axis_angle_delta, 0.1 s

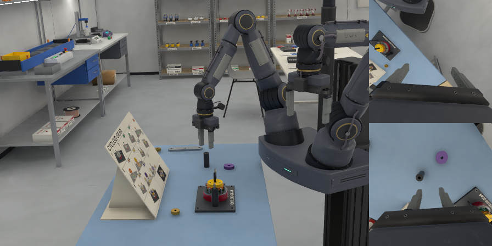R 366 -246 118, 0 0 -100, -34 94 0, 44. L 311 350 382, 0 0 -100, -31 95 0, 110. Base. Camera 1111 1427 775, -35 -89 -29, -92 38 -5

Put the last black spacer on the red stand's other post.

right position: -1.3 -3.2 -1.3; rotation: -0.93 0.36 -0.06 0.4
left position: 0.0 0.0 0.0
base: 0.0 0.0 0.0
